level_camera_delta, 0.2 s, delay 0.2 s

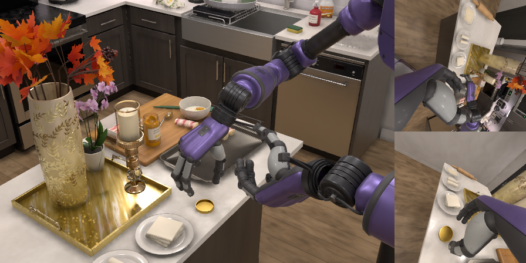R 5 1048 1375, 1 100 0, -88 1 -47, 84, tips 26 26 217, 41 137 219, 11 137 219, -17 71 115, -38 69 104. L 144 710 1074, -27 -10 96, 36 -93 1, 84, tips 26 -27 218, 42 -137 219, 11 -137 219, -17 -71 116, -38 -69 105. Camera 1149, -1 52 86, 100 1 0

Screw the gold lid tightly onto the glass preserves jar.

R507542489500500500499t500500500i500500500r500500500l501500500 L499500500500500500501t500500500i500500500m500500500r499500500l501500500
